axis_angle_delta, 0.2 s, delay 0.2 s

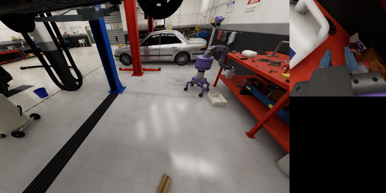R 489 423 628, 81 50 -30, 50 -33 80, 33. Base. Camera 892 -2541 1580, -64 50 -58, 65 76 -7

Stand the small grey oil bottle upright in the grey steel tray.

position: 9.3 -7.8 -1.9; rotation: 0.61 0.55 -0.57 27.8
base: 0.0 0.0 0.0
